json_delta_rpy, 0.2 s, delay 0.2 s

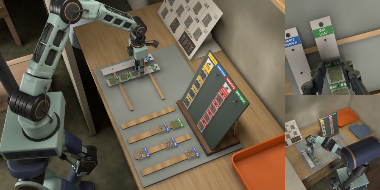R 439 368 50, -1 0 -100, 31 -95 0, 36. Base. Camera 416 -723 1303, 2 60 -80, 100 -7 -3

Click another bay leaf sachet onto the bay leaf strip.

{"arm": {"grip": 0.22}}
